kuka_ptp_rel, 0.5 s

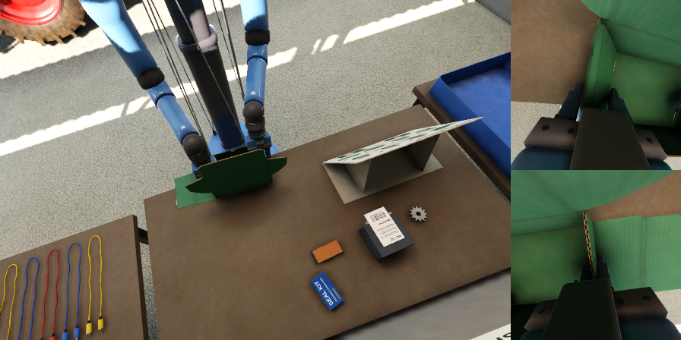R joints -15 -4 87 -4 -70 16, 441 -135 818, 23 -1 -97, -1 -100 1, 6. L joints -23 -10 94 -5 -59 22, 432 85 837, 42 -9 -90, -6 -100 7, 50. Torso joints 811. Base. Camera 912 1 1717, -45 5 -89, 31 94 -11

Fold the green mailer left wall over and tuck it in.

R: PTP_REL {A1 0.00, A2 0.04, A3 -0.06, A4 0.00, A5 0.01, A6 0.00}
R: GRIP(0.0)
L: PTP_REL {A1 -0.16, A2 0.23, A3 -0.95, A4 -4.22, A5 -0.71, A6 0.98}
L: GRIP(10.4)
